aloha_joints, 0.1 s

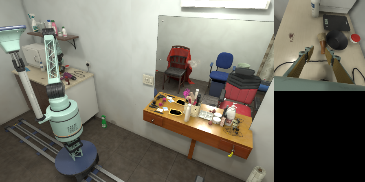R joints 27 45 93 55 20 -82, 962 -377 994, 55 3 -83, 9 -100 2, 56. Torso joints 148. Base. Camera -1443 429 1957, 59 -62 -51, -72 -69 -1
[0.478, 0.792, 1.627, 0.966, 0.345, -1.433, 0.32, 0.148, 0.000, 0.000, 0.000]

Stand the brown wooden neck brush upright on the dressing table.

[0.534, 0.816, 1.553, 0.840, 0.505, -1.465, 0.32, 0.148, 0.000, 0.000, 0.000]
